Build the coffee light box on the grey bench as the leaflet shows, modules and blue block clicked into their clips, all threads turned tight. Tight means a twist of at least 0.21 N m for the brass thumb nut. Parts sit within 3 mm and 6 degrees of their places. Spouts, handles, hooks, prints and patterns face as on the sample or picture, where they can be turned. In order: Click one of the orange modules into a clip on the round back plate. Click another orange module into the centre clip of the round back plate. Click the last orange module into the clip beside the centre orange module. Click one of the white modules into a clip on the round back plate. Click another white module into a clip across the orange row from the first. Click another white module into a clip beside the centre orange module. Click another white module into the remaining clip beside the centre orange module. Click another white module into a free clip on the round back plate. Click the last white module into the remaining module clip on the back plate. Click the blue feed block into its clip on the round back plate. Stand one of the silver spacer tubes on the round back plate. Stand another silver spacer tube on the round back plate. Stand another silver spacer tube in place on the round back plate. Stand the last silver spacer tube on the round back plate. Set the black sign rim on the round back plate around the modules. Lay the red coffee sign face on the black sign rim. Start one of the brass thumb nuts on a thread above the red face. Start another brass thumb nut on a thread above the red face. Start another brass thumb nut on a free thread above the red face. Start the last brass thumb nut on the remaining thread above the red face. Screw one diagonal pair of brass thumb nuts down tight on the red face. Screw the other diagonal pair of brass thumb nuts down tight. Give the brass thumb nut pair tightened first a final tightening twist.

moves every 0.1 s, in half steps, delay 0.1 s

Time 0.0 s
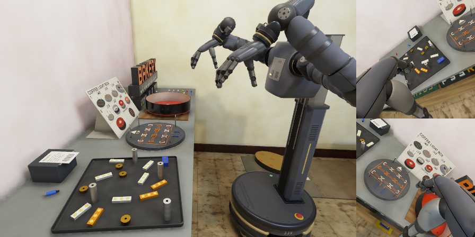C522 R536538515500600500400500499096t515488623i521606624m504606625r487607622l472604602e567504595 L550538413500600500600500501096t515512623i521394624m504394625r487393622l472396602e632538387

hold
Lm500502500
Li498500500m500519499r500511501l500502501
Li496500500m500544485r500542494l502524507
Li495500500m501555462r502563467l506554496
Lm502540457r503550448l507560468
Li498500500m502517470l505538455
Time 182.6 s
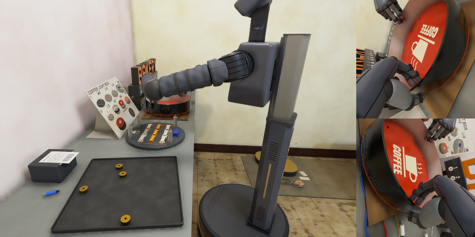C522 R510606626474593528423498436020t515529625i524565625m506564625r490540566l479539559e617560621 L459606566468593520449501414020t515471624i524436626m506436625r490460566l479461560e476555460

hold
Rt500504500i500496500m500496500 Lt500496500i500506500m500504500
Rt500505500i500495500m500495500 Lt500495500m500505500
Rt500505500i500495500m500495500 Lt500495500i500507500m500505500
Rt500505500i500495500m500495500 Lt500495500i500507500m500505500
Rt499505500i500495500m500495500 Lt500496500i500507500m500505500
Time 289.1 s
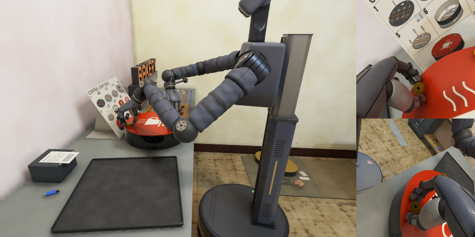C522 R499603518501600499541498409027t515526624i524568626m507568625r490540564l478539557e537553597 L440603482498600501600501503027t515475624i524433625m506433625r491459565l479461558e508583419

R500498500500448500500t500505499i499498499m499498499 L502500501497452500500t502497500i500499500m501500500
Rt500512496i499496498m499496498r500500497l500500498 L502500501498486499500t502492498i500501499m500501499r499500499l500500498
R501500498t499518494i499494498m499494497 Lt502485497i499505499m500504498r500500497
Rt499516495r500500497l501500497 Lt502483495i499507498m499506497r500500497l501500497
R502500497502514501500t499516495i499494499m500492497r500500497l501501497 L498500499498514499500r500500497
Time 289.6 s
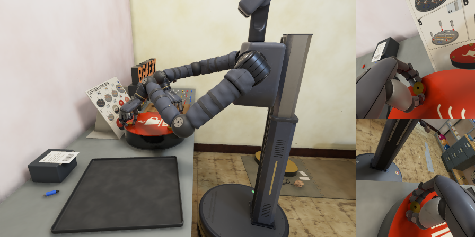C522 R498603518501600499576498435019t517530624i523562624m506565625r490540564l479539558e530552588 L440603482498600500590502543022t515473624i524436625m506436625r490460564l479461558e507584430

R501500498502552501500r500500497e526502538 L498500499500548500500t502483496i499507498m500507498r500500497l501499497
R500500497500582500500r500500497l500500498 L498498499500578500500r500500497
R500500497500594500500t499516495r500500497l500500498e553496568 L498498499500588500500r500500497l500500498
R498500499500594500500 L497500500500590500500t500484495m500507497r500500497l500500498
R496500499499592502500r500501497l500501498 L497500500502588501500
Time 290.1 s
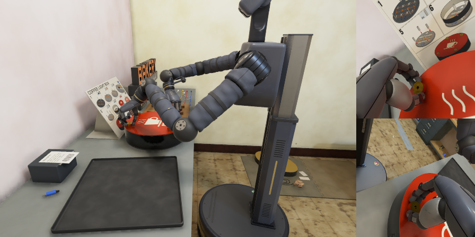C522 R499603518501600499532499405018t516530624i523561625m506565625r490540560l479539554e538552599 L440603482499600500600501495020t516472624i524437625m506437625r490460560l479460555e509583418

R494500501499590502500 L499500502503586500500i499507498r500499498l500499498
R496500502500584500500e533506526 L499500502503582500500
R496500502500582500500r499501499l500501499e530532514 L499500502503580500500
R495500503502584501500 L499500502500580500500r499499499l500499499
R493500505502586501500 L499500502500580500500
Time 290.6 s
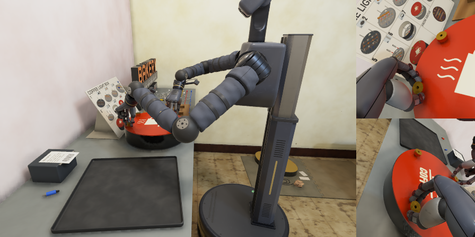C522 R499603517500600499452499412018t515530624i523561625m506565625r490541557l479541552e549553609 L440603483499600501566501425020t515471624i524436625m506437625r491459557l479460552e508576407

R493502505502590501500r500501499l500501499 L499500502500582500500
R495500506502594501500 L500500503500586500500t499485495r500498499
R494500508500596500500 L500500503502590501500
R495502509501596498500t499513496m500492497r500501500 L500500503502590501500t499486496i499507498
R497500510503570500500t499506498i500497499m500497499 L500500503500564500500t500494499i499503499m500503499r500501500
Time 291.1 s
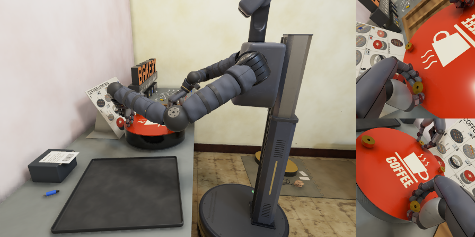C522 R498603516499600498403498478018t516531624i523562625m506565625r490542556l478542551e546565601 L440603483501600502491502400020t515471624i524436625m506437625r490457556l478459551e499569416

R498500509504534501500t499500500i500501500m500501500r500499500 L502500501500530500500t501500500i500499500m500499500
R499500507504480498500t499499500i500502500m500502500r500499500 L502500501499480502500t501501500i500498500m500498500
R501502506504424498500t499498500i499503500m500504500 L500500500497428500500t500502500i500497500m500497500
R502502504503398500500i500503500e540446572 L500500500498402499500
R503500502501392498500t499499499 L500500500500398500500t500501500
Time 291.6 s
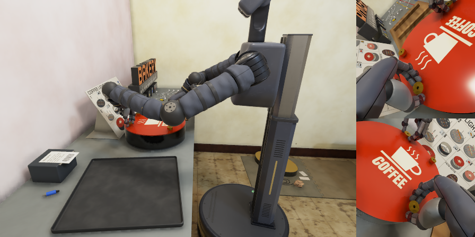C522 R498603517499600499401499483024t517527625i523564625m506567625r490542556l478542551e546566599 L440604483501600501487501401025t515474624i524434625m506435625r490458556l478459551e498568418

R503500502500398500500i500501500e514430544 L500500500502406501500
R500500503499410502500 L501500498502418501500e533536481
R498500503498418499500i500502500r500499502l501498502 L501500498500424500500
R499500502498420499500l501498503e483484492 L500500500500424500500i500499500m500498500r500500503l500500502
R500498500500420500500t499500501r500499505l500499502 L498500499500424500500r500501503l500501503
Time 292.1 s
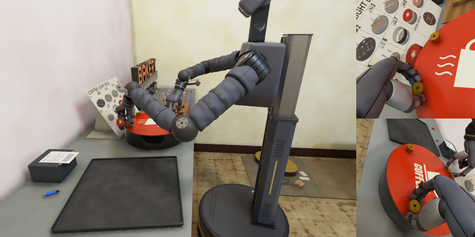C522 R498604518499600499452499412028t516526624i523568625m506569625r490542556l478542551e548551609 L440603483499600501566502425027t515475624i524433625m506433625r490458556l478459551e508577408

R502500501500418500500t499499501l500499502 L500500500500422500500r500502507l501503504
R500500503500408500500r500499503 L500500500500412500500l501502505
R500500500500394500500t500504500i500496500m500496500r500500506l501499506 L500502500498400499500t500496500i500503500m500504500r500501506l501501505
R500500500500388500500t500506500i500495500m500495500r500500505 L501502498498396499500t500495500l500500504
R500500500500396500500i500495500m500495500 L501500498498402499500t500498500i500504500m500504500
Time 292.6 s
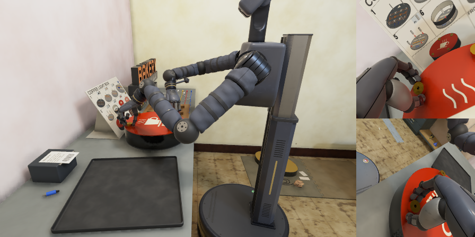C522 R499604518500600499536499407028t515526625i523568625m506569625r490540563l479539556e538552599 L440603482498600501600502497027t515474624i524433625m506432625r490460564l479461558e509584419

R500500500501436498500t500502499i500499499m500499499e463490450 L502500501498438499500t501499500i500501500m500501500
R500500500501478498500t500509497i500498499m500497498r500500498l500500499 L500500503t502494499m500501500l500500499
Rt500515495i499495498m500494497r500500497l500500497 Lt503487497i499503499m500503499r500500497l501500498
Rt500516495i499494498m500493497l501500497 L501500498500500500500t502489497l501500497
Rm499492497r500500497 L498500499t502489497m500503498r500500497
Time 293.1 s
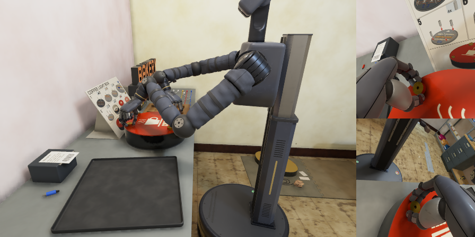C522 R498604518501600499576498435019t517530624i523563624m506565625r490540564l479539558e530551588 L440603482498600500590502543022t514473624i524435625m506436625r490460565l479461559e508585431

R502498497502506501500r500500497l501501498 L498500499500506500500t502487497i499505499m500505498r500500497l501500497
R502498497502540501500l500500498 L498500499498538499500t502485496r500500497
R501500496500576500500m500493498r500500497l500500498 L498500499500572500500t502483495i500506498m500506498r500500497l500499498
R500500497499592502500l500500498e552502567 L498500499500586500500m500505498r500500497l500500498
R498498499499594502500r500501497l500501498 L497500500500590500500l500500498
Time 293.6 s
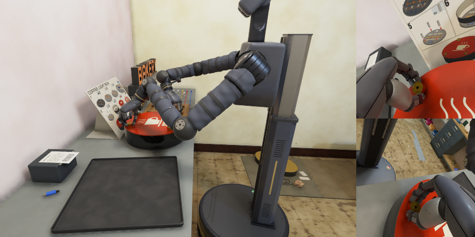C522 R499604518501600499553499416018t517530624i523562624m506564624r490540560l479539555e535553594 L440603482498600500599502516021t515472624i523436625m506437624r491460560l479461555e509585424

R498500499500592500500 L497500500502590501500r500499498l500499498
R496500499500592500500 L497498500503586500500
R497500500498586499500m500492497r499501498l500501499 L497498500503582500500
R496500502497582500500 L498500503502578501500t500485496r499499499l500499499
R496500502500580500500e518518509 L498498503502576501500
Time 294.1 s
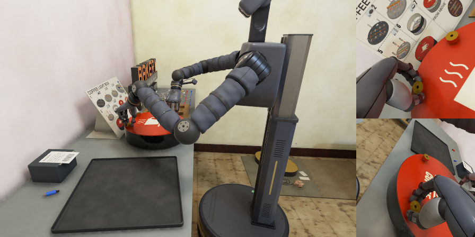C522 R499604517500600499470499404018t517531624i523562624m506565625r490541557l479541552e546551608 L440604482499600501579501439020t515471624i524436625m506437624r491460558l479460552e509580409

R496500502500582500500 L498498503501576498500
R495500503500586500500i499494499r500502499l500501499 L499500504501578498500r500499499l500499499
R496500505502590501500 L500500503500584500500
R496500505502594501500 L500500503500588500500
R495500506500596500500 L502500504500590500500r500498499
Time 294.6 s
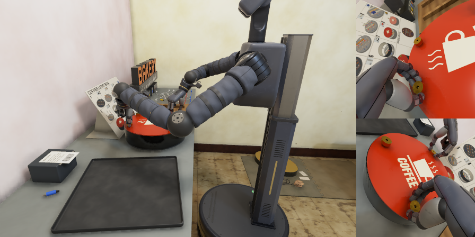C522 R499604517499600499411499454018t517531624i523563625m506566625r490543556l478542551e548559605 L440604482500600501517501401020t515471624i524436625m506436624r490458556l478458551e503572412

R497500508501586498500t499509498i499496499m500494498e460534435 L502498504502580501500t500490498i499504499m500504499r500499500
R497500508503552500500t499502500i500499500m500499500 L502498504500548500500t500498500i500501500m500501500r500501500
R499500507503508500500t499500500i500501500m500502500 L503500502500506500500t500501500i500499500m500499500
R501502506503450500500t499499499i500503500m500504500 L502500501499452502500t500502500i500497500m500497500
R502502504501406498500t499499499i500503500m500504500 L500500500497412500500
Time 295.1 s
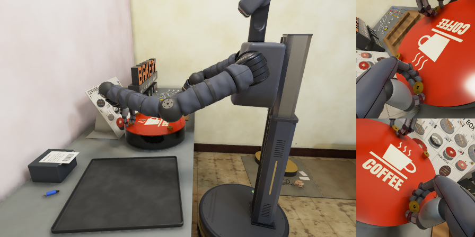C522 R498603517498600499400498509021t518528625i524563625m507565625r490543556l478542551e541567594 L440603483501600502465502406023t515474625i524435625m506436625r490458556l478458551e496565424

R503500502501392498500m500502500e541442571 L500500500500400500500i500499500
R503500500500392500500t499500500i500501500e522428553 L500500500502402501500
R501500498498404499500 L500500497503412500500
R499498502497416500500r500500501l500500501 L501500498501422498500t501499499
R499498502497422500500t499499500i500501500r500499502l500499501 L500500500500426500500
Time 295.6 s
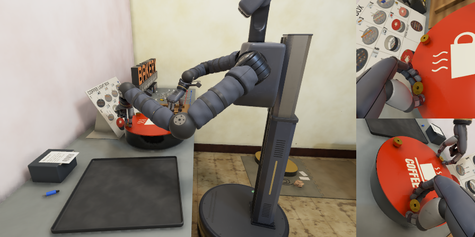C522 R499604517500600500432500426026t517527624i524567625m507569625r490543556l478542551e548552609 L440604483499600502548502412027t514475625i524433625m506433625r490459556l478458551e506575408

R499500502498424499500r500497504l501497503 L500500500500428500500t500501500i500499500m500499500r500500503l500501501
R500500500498422499500t499499500l501498503 L500500500500428500500
R500498500499418502500r500498503 L500500500500424500500l500501501
R500500500500406500500t499499500r500499503l501499502 L500502500498412499500m500499500r500500502l500500501
R502500501500396500500t499503500i500496500m500496500r500500506l501499505 L500500500498402499500t500495500i500503501m500504501r500501507l501502508
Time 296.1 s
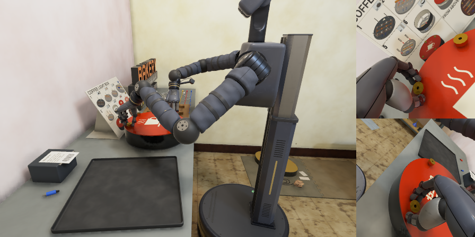C522 R499604518500600499501499400028t516526624i524568625m507569625r490540560l478540554e543549605 L440604482498600501594502465028t515475624i524433625m506433625r490459559l478459552e509581411

R500500500500390500500 L500500500500396500500r500501507
R500500500500402500500i500496500m500495500 L501500498498408499500t500498500i500504500m500505500
R500498500500444500500t499500500i500500499m499500500 L502500501498448499500t502497499i499501499m500500499
Rt500507498i500498499m500498499r500500499 Lt503491498i499502499m500502498r500500498l500499499
Rt500513497i499495499m500495498r500500497l500500498 L500500500t503484496i499505498m500504497r500500497l501500497
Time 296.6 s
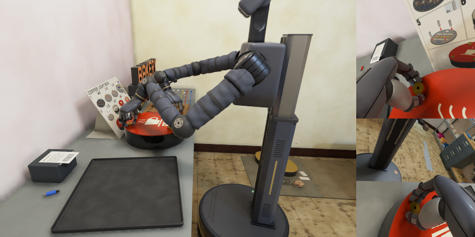C522 R499604518501600498576498435023t516527624i524564625m506565625r490540566l479539559e530551588 L440604482498600500591502542023t513474624i524436625m506437625r490460566l479461560e507585430

Rt500516495i499493498m500493497l501500497 Lt503482495i499507498m500506497l501500497
R500500497500512500500i499495499r500500497 L498500499498512499500i499507498m500506498r500500497l501500497
R500500497500548500500t500516496i499495499m500492498r500500497l501501497 L497498500500544500500r500500497e502492456
R500500497500582500500 L497498500500576500500r500500497l500500498
R498500499500594500500r500500497l500500498e553498568 L497500500500590500500r500500497l500500498
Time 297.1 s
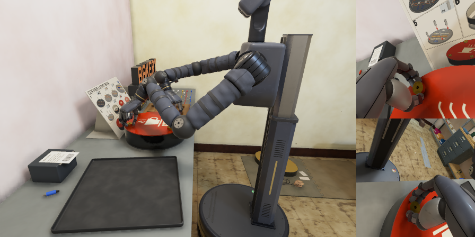C522 R499604518501600499565498424019t517529624i523561624m506564625r490540562l479539556e532551592 L440604482498600500596502529019t513472624i523437625m506438624r490460561l479461556e507584426

R498500499500594500500l500500498 L497500500500590500500i499507498l500500498
R497502500500590500500m499492496r500501497l500500498 L499498502501586498500r500499497l500499498
R496502502499588502500 L499500502503584500500t501486496i499507498l500499498
R496500502499584502500 L499500502502580501500t500490498i500505499m500503500
R496500502500580500500i499494498r500501498l500501499e523504519 L499498502500574500500t500489497m500503499r499499499l500499499
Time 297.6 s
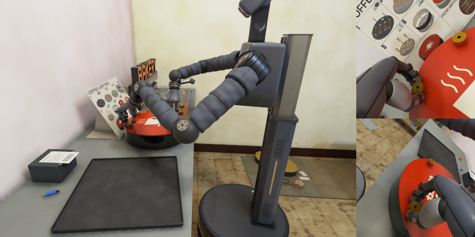C522 R499604517500600499483499401018t517530624i523562625m506565625r490541558l479540553e545550607 L440604482499600501586501449019t514471624i523436625m506438624r491459557l479460552e509579409

R495502503500580500500 L500500503501574498500t500490498
R496502505500584500500 L500500503501576498500r499499499l500499499
R496502505503586500500r499501499l500501499 L500500503500580500500t501487496i499506498m499504498r500498499
R495502506503590500500 L502500504500586500500t501485496i498508498m499505498
R495502506502596501500 L503500502500588500500m500506498
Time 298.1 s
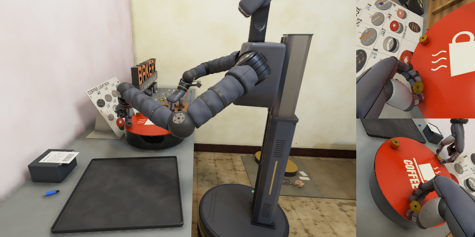C522 R499604517499600499419499441018t517531624i523562625m506565625r490542556l478541551e548555607 L440604482500600501530501405020t514471624i524436625m506437624r490458556l478458551e504572409

R497502508502598501500 L503500502502590501500t500487496i499507498m500505498
R498500509503584500500t499508498i499496499m500495499e461536436 L503500502500578500500t500492498i500505499m500503499
R498500509503550500500t499502500i500499500m500499500e474516459 L503500502500546500500t501499500i500501500m500501500
R499502507503504500500t499499500i500501500m500502500 L502500501500502500500t501501500i500498500m500499500
R502502507504444498500t499499499i500503500m500504500 L502500501497446500500t501502500i500497500m500497500
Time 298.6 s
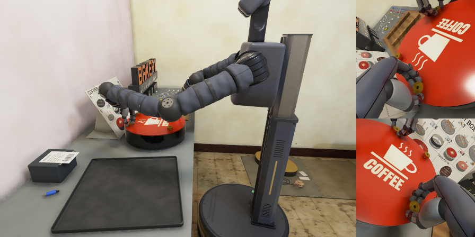C522 R498604517498600499401498512020t518529625i523562625m506564625r490542556l478541551e540566594 L440604483501600502462502408020t513472624i524436625m506437624r490457556l478458551e495564424

R503502505504404498500t499498499i500504500m500505500 L500500500497408500500t501502500i500496500m500497500
R503502502501392498500m500502500e540442568 L501500498500398500500i500498500
R502502501501394498500e521430550 L501500498502402501500m500499500
R500500503500408500500m500499500 L498498499502414501500m500498500r500501502l500501501e537540473
R500498503498420499500t499499500i500501500r500499502l500499501 L498500499502424501500i500499500r500500504l501503503
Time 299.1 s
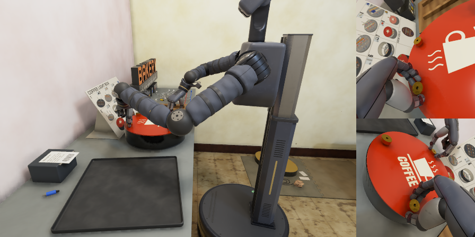C522 R498604517499600500422499438027t517526624i524567625m506569625r490542556l478541551e548554608 L440604483500600501535501406027t514475624i524432625m506434625r490457556l478458551e504572408

R499498502498424499500 L500500500500428500500t501500500r500502505l501502505
R499500502498424499500l500500501 L500500500500430500500r500502504
R500500500498424499500r500500501l501500501 L500500500500430500500m500499500r500502503
R500500500500420500500 L500500500500426500500r500501503l500500502
R502500501500408500500r500500502l501499502 L500500500498414499500m500499501r500501503
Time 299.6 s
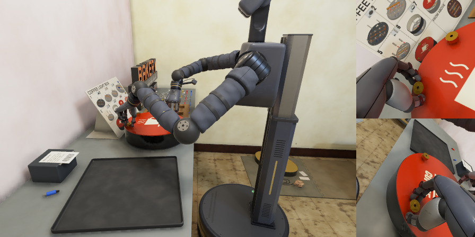C522 R498604518500600499484499401028t516526624i524568625m506568625r490541558l478541552e544547607 L440604482499600501587502450028t515475624i524431625m506432625r490459562l479461556e509580410

R502500501500398500500t499503500i500495500m500496500r500499508l501498507 L501502498498404499500i500505500m500504501r500500503l500500503
R502500501500392500500m500500501 L500500500500398500500
R500500500500398500500i500495500m500501500l500500505 L500500500500404500500i500505500m500505500
R500500500500438500500t499503501i500498500 L503500500498442499500t500496500i500501500m500501499
R500498500500480500500t499503500m500496499 Lt501490498i500502499m500503498r500500499l500500499
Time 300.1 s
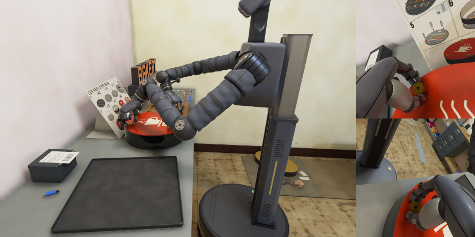C522 R499604518501600499570499429023t516527624i524563625m506568626r490540566l479539559e531551590 L440604482498600501594502535025t515475624i524436625m506436626r490460566l479461559e508585429

R501500498t499509497i499496498m500493498r500500498l500500498 Lt502484496i499504498m500505497r500500497l501500497
Rt500515495i499493498m500491497r500500497l501500497 Lt501488497m500504499
R500500497500510500500i499495498r500500497 L497500500500508500500t502486496i499506498m500504498r500500497l501499497
R500500497500544500500t501520494i499494498m499491497r500500497l501501497 L497498500500540500500t502480494i499509497m500507497r500500497
R500500497502578501500t501523492i499492497m499489496r500500497e541498558 L498498499500572500500t503476492i499510497m500508497l500500498
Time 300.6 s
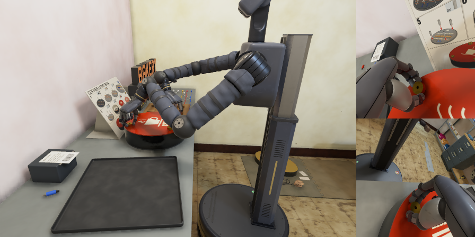C522 R499604518501600499574498433019t516529624i523560624m507565624r490540563l479539557e530551589 L440604482498600500591502541020t514472624i523437625m506438624r490460562l479461556e508585431

R500500497502592501500t501525491i499491497m499488496l501500498 L497498500500584500500t503474491i498511497m500509497r500500497l500500498
R497500498499592502500t500516495i499495498m500492497r500500497l500500498 L497498500502586501500i498512496m500509496l500500498
R496500499497592500500m500491497l500500498 L499500502502586501500t502473491i498514496m500510496r500499497l500499498
R496500499500590500500t501518494i498494498m500490496r500501497l500500498e539480544 L499500502502584501500l500499498
R496500502500584500500t501521492i498492497m500488495l500501498 L499498502503578500500t501474490
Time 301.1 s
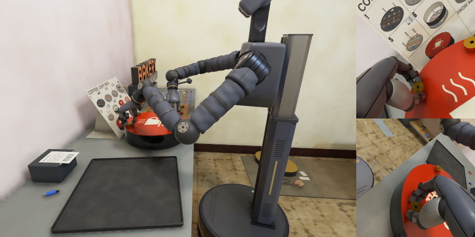C522 R499604517500600499502499400018t516530624i524560624m506565625r490540559l479540554e543550604 L440604482499600500595501468018t516471624i524436625m506439624r490460558l479460553e510582413

R495500503499580502500t501524491i498490497m499487495r500501498e525502520 L498500503501574498500r499499499l500499499
R495500503499578502500r500501498l500501499 L499500504500572500500t500476491i498514495
R493500505502578501500t501525490i498489496m499485494l500501499 L500500503502572501500t500477492m499509496r499499499
R493500505503580500500t502525491i498489496m500484494r500501499 L502500504500574500500t500479493i498512496r500499499
R492500507502580501500 L502500504500576500500t499479493m500508497r500498499
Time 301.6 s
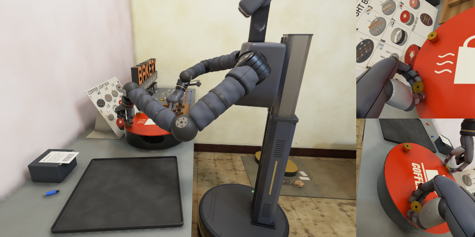C522 R499604516500600498433498426016t515531623i524559624m506566625r490542556l478541551e548551609 L440604482499600502551502414018t516471624i524436625m506439624r490458557l478458551e507576408

R493500509502580501500 L502500504500576500500
R494500511503576500500t505523491i498491497r499501500 L503500502500574500500
R493500512504572501500t506521493i498492498m499486495 L505500504500570500500
R494500513504568501500t507518494i498494498m499487495 L506500502500566500500t497478492i499514495
R497500513503558500500t505513497i499496499m499492497 L506500502498554499500t497485495i499509497m500504498
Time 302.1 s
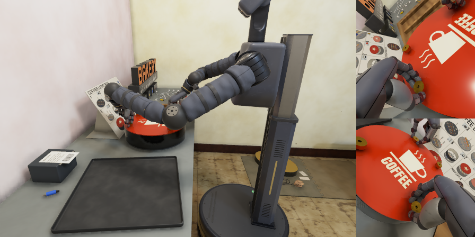C522 R498604516499600498401499487017t512531624i524558624m507566625r490543556l478542551e543562599 L440604483500600502484502401018t518470624i523435625m506441624r490457556l478458551e498568419

R498500512503534500500t501504499i500499499m500498499 L507498501498530499500t499497499i500502499m500501499
Rt501500500i500501500m500501500 L507498501t499501500i500499500m500498500
Rt501499500i500502500m500502500 Lt498502500i500498500m500496500
Rt501498500i500503500m500503500 Lt499502500i500497500m500495500
Rt501497499i500503499m500503499 Lt499502500
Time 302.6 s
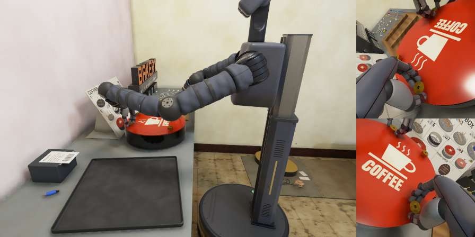C522 R498604517498600499401498513022t511528624i525561625m507568626r490543556l478542551e540566593 L440604483501600502460502408023t518474624i523434625m506439624r490457556l478458551e495564425

Ri499502499 Li500499500
Rm499500500
Ri499501500m500499500 Lt499500500m500497501r500501502l500501501
Lt498500500r500502505l501503503
Ri500499500 Lm500497501r500501504l501502505
